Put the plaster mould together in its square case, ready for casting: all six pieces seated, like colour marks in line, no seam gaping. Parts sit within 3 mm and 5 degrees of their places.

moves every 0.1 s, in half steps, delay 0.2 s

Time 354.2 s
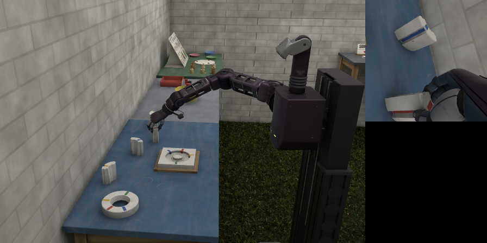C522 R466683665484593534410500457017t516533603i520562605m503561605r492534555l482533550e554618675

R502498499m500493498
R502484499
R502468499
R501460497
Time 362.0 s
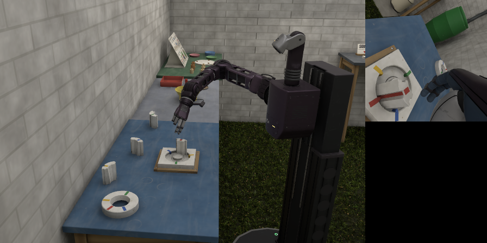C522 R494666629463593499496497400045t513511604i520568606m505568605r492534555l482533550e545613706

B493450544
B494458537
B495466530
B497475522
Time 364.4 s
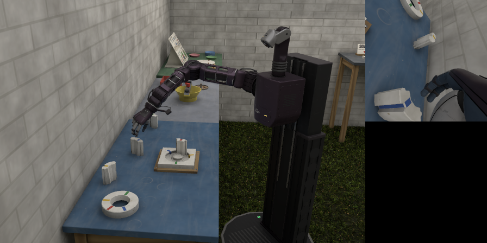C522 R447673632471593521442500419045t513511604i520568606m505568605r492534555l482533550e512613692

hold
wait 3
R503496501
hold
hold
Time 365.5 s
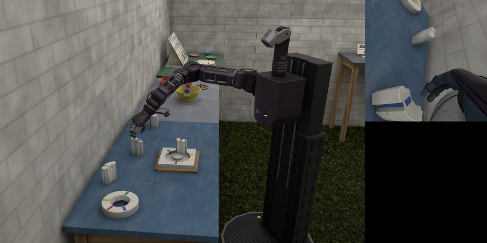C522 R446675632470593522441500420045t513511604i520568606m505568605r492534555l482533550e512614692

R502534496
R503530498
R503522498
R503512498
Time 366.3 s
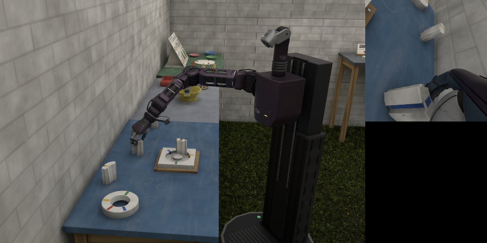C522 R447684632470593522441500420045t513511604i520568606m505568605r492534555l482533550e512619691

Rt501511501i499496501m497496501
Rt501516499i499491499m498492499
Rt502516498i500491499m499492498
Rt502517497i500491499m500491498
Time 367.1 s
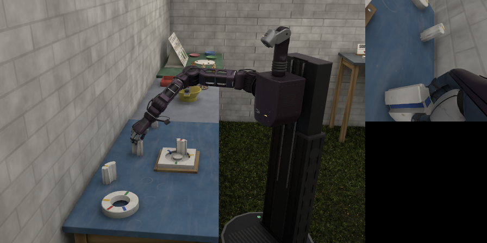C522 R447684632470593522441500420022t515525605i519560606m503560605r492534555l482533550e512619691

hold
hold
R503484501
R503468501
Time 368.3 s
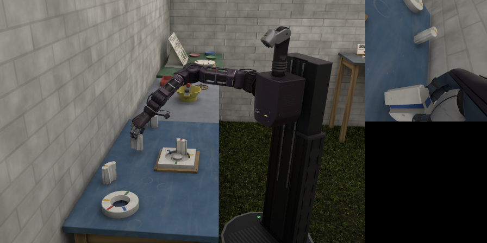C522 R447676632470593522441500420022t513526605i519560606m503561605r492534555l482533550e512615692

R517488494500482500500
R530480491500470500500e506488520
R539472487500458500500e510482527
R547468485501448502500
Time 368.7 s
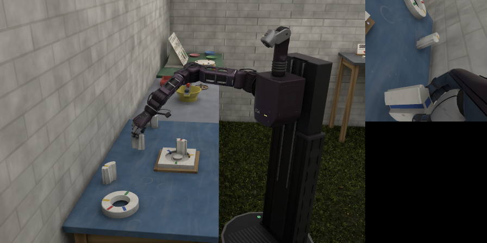C522 R449674631467593519451500413022t513526605i519560606m503561605r492534555l482533550e513614694

R549468483501444502500
R550464482500442500500
R550466482500442500500
R550466482500440500500
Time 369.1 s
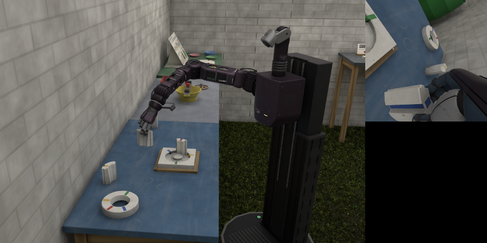C522 R460667627462592503493501400022t513526605i519560606m504561605r492534555l482533550e515613700

R550464482502440499500
R549464483502440499500
R550466482500440500500
R550468482500440500500e496498486
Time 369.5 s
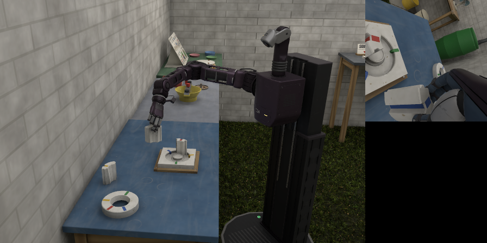C522 R470660623463592488535501406022t513526605i519560606m504561605r492534555l482533550e515615702

R548470482500442500500
R548480482502442499500
R544496484502446499500
R532522487501460502500
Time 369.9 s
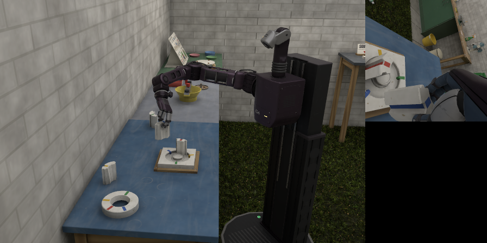C522 R478655619470592475567502426022t513526605i519560606m504561605r492534555l482533550e514615698

R519546493501476502500
R510562496500490500500e496526493
R506568498e497526499
R504560500
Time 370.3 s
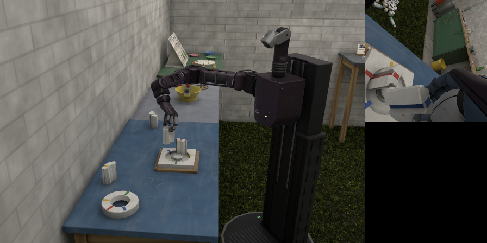C522 R483664617476592470581502441022t513526605i519560606m504561605r492534555l482533550e513620694

R503544501
R502522499
hold
hold
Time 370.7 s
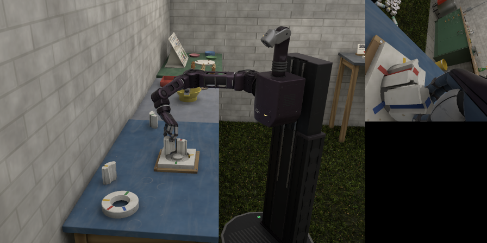C522 R483674617476592470581502441022t513526605i519560606m504561605r492534555l482533550e512624694

hold
R509500499
R513502499497500499500
R514506500
R512508500
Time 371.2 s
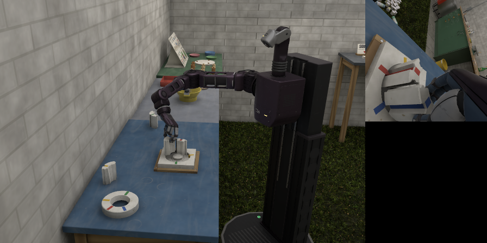C522 R484674617476592470581502441022t513526605i519560606m504561605r492534555l482533550e513625695

R507510500
R504512500
R502512499
R502512499
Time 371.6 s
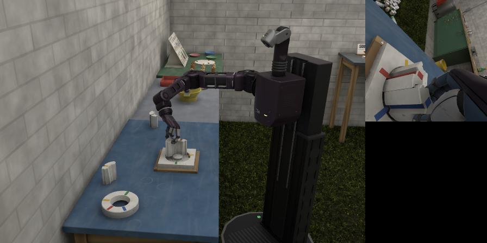C522 R485676617476592469581501441022t513526605i519560606m504561605r492534555l482533550e513626696

hold
hold
hold
R503500498t500509498i500496499m500496499
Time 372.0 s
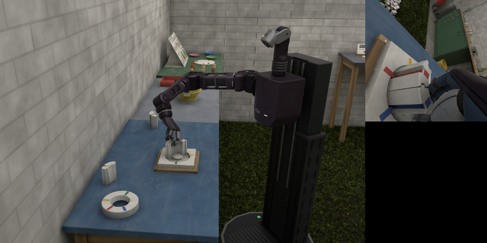C522 R485678617476592469581501441022t513526605i519560606m504561605r492534555l482533550e513627695

Rt500501500i500499500m500499500
Rt500498500i500502500m500502500
Rt500496500i500504500m500504500
Rt500485499i500511500m500511500
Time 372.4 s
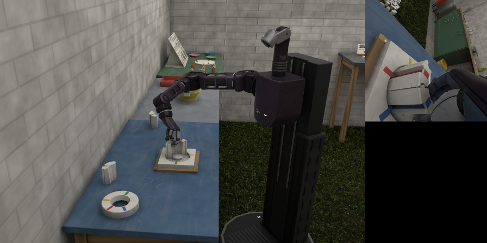C522 R485678617476592469581501441024t513525605i519561606m504561605r492534555l482533550e513627695

R503496501t500485499i500510500m501512500
R503484501t500490499i500504500m501506500
R502470499i501498499m501498500
R502454499m501495500
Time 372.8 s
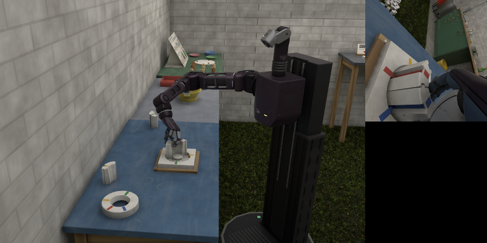C522 R485678617476592469581501441047t513512605i519571606m504572605r492534555l482533550e513627696

R503444498e498470501
R503450498
R503466498
R503482501
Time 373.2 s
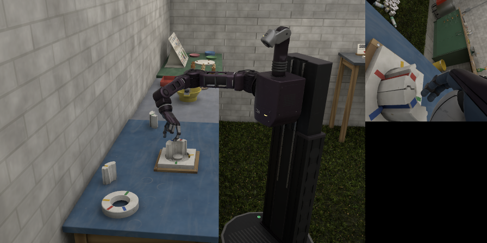C522 R485669617476592469581501441045t513510604i520567605m505568605r492534555l482533550e513621696

hold
R502498499
hold
hold
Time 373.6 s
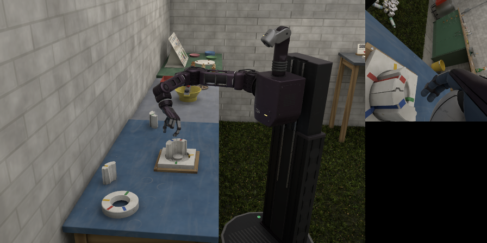C522 R485665617476592469581501441045t513510604i520567605m505568605r492534555l482533550e513621696

hold
B501502497
B502508487
B504516472
B506524457
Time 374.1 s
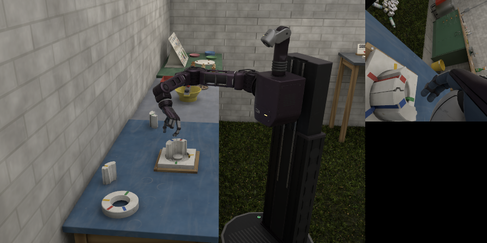C522 R485666619475592469579501439045t513510604i520567605m505568605r492534555l482533550e514621696

B509531445
B511536437
B512540431
B512542426
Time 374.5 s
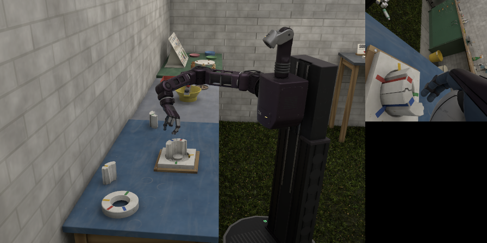C522 R485665626471592473570501428045t513510604i520567605m505568605r492534555l482533550e525621699

B512541426
B512539430
B511536437
B509531445
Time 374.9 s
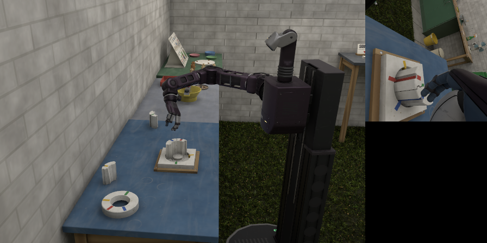C522 R486665637466592480552501415045t513510604i520567605m505568605r492534555l482533550e541621700

B507525456
B505517469
B502509484
hold
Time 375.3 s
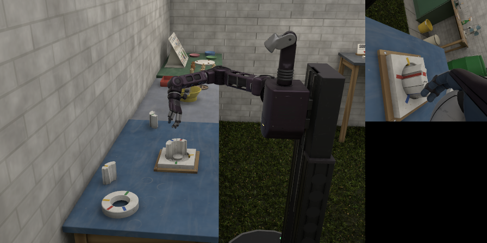C522 R487665644463592485540501409045t513510604i520567605m505568605r492534555l482533550e551621699

hold
hold
hold
hold
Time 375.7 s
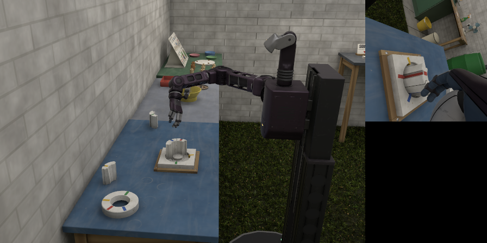C522 R488666645463592485540501408045t513510604i520567605m505568605r492534555l482533550e552621699

hold
hold
R496500509500508500500
R491500523497518499500
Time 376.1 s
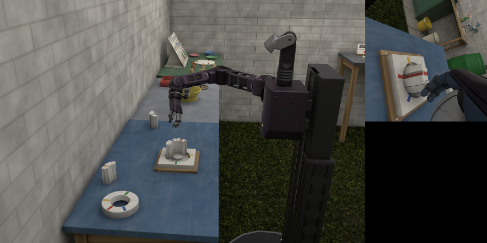C522 R488665645463592485540501408045t513510604i520567605m505568605r492534555l482533550e552621699

R483502541494530499500
R477504557493542497500
R471506570492552495500
R468506577491556496500
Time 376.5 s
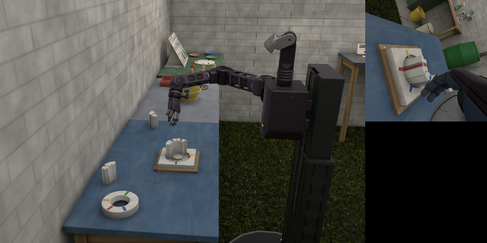C522 R483666655462592491515497401045t513510604i520567605m505568605r492534555l482533550e555622702

R466504578491556496500e526498519
R465504579491558496500e520498513
R465504579492558498500e515496512
R466506578492558498500
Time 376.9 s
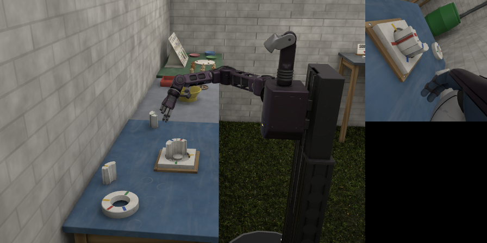C522 R476668672463593500474490404045t513510604i520567605m505568605r492534555l482533550e560622705

R466504578491558501500
R465506579492558503500
R466506578493556504500
R466506578493556507500
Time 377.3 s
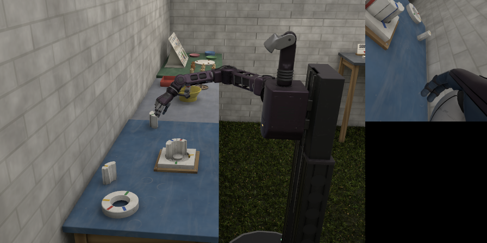C522 R469669687465593508441484421045t513510604i520567605m505568605r492534555l482533550e562622706

R466504578493558507500
R466504578492556505500e482490490
R468504570493552504500
R472506560495546503500
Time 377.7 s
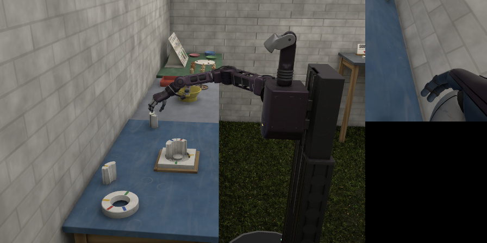C522 R462671705467593516415478452045t513510604i520567605m505568605r492534555l482533550e560622705

R481514541498532504500
R489518524499518503500
R497514507
hold
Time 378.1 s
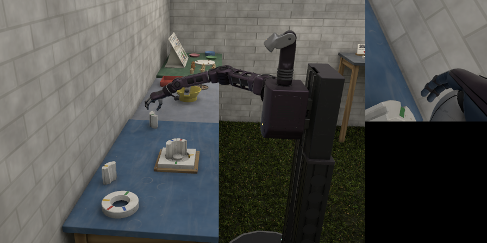C522 R457673715469593521407474475045t513510604i520567605m505568605r492534555l482533550e556622702

hold
hold
hold
R501510497
R500524496
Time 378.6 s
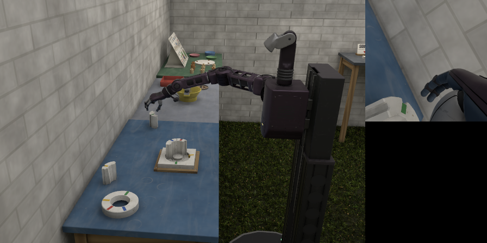C522 R457674715469593521406475476045t513510604i520567605m505568605r492534555l482533550e556622702

R500534496
R500538496
R502534496
R502524496
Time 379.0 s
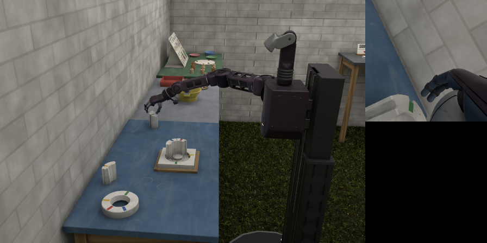C522 R457680715469593521406475475045t513510604i520567605m505568605r492534555l482533550e554627701

R502512496
hold
hold
hold
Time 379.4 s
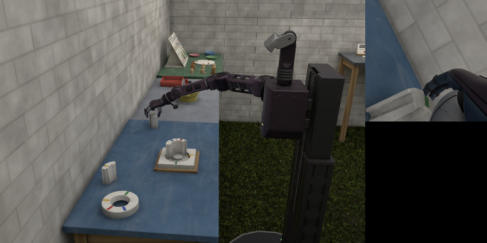C522 R457685715469593521406475475045t513510604i520567605m505568605r492534555l482533550e554629700

Rt502512500i498496501m498495501
Rt501512501i499495501m497495501
Rt502517498i499493499m498492498
Rt502517497i500491499m499491498
Rt502518496i500492499m500492498
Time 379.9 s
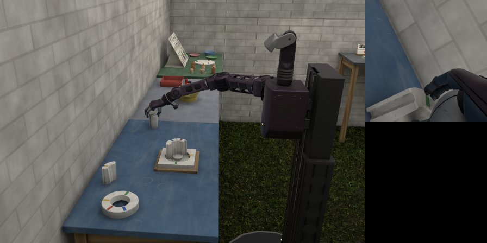C522 R457685715469593521406475475029t514521605i519563605m503563606r492534555l482533550e554629700

Rt501517496m501492498
Rt500517495i499492498m501492497
Rt499517495
Rt498517495
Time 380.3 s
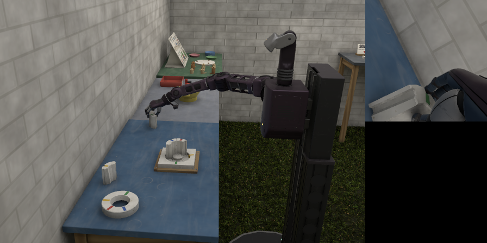C522 R457685715469593521406475475022t515527605i519561605m503561605r492534555l482533550e554629700

hold
hold
hold
R501482497
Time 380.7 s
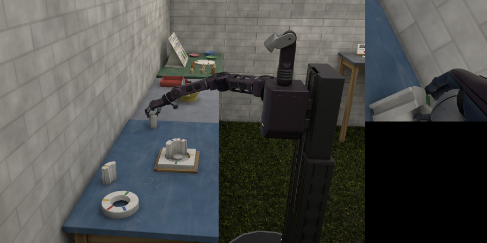C522 R457684715469593521406475475022t513527605i519561605m503562605r492534555l482533550e554629700

R501466497
R502458499
R505462497
R503476498e502482503
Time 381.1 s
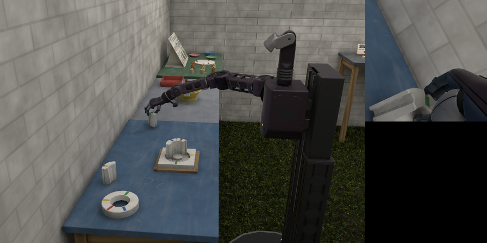C522 R457680715469593521406475475022t512527605i519560605m503561604r492534555l482533550e554626701

hold
hold
R502494496
hold
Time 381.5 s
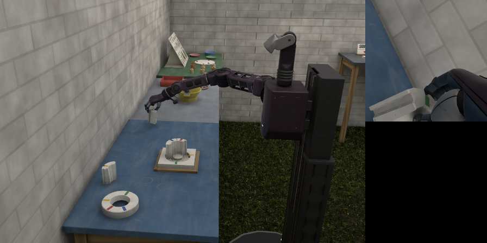C522 R457677715469593521406475475022t512527605i519560605m503561604r492534555l482533550e555624701

hold
R507492481500498500500
R513486461500494500500
R520478435500486500500
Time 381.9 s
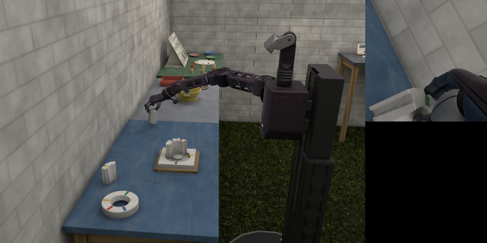C522 R457677714469593521407475475022t512527605i519560605m503561604r492534555l482533550e555623702

R528474414499482498500e524464516
R536468392501478497500e528470518
R538464381501474497500e523474514
R539462378501474497500
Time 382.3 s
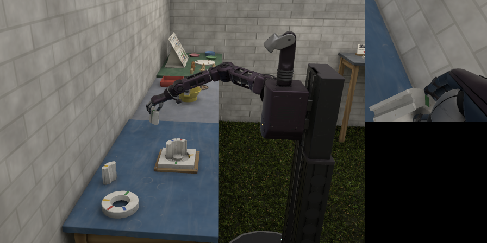C522 R463671694467593517411476462022t512527605i519560605m503561604r492534555l482533550e559615705

R540464376500474496500
R540464376500474496500
R538464377501474497500
R537462375501472497500e486474485
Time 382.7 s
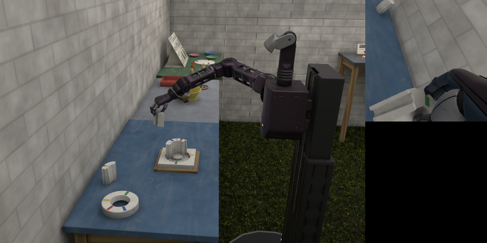C522 R469665672467594512418478448022t512527605i519560605m503561604r492534555l482533550e561611705

R538464377501474497500e480470480
R538466377500474496500e474472474
R538470377500474496500e469478470
R538482377501472497500e466478465
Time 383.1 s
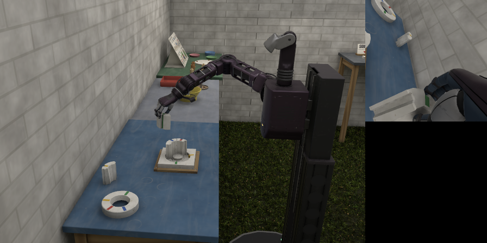C522 R477658646467594506429480433022t512527605i519560605m503561604r492534555l482533550e557605701

R540492376502472499500
R539496374501474497500
R540498376501474497500
R536500385502474499500e455490441
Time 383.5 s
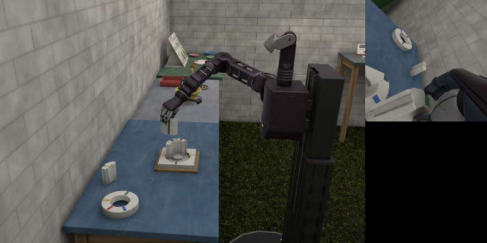C522 R485656621469595501442482420022t512527605i519560605m503561604r492534555l482533550e548602692

R533508399502478499500e460496445
R523528431501486497500e467516459
R511552465499492498500e477540482
R504566488e484550494
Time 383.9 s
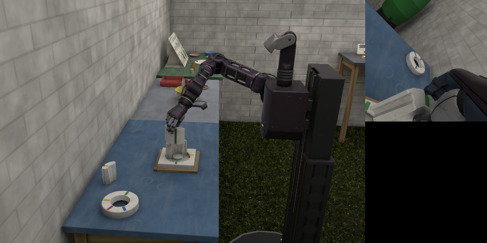C522 R491658600470595497455484412022t512527605i519560605m503561604r492534555l482533550e540602681

R502568496
R502556499
R502538499
R503520498
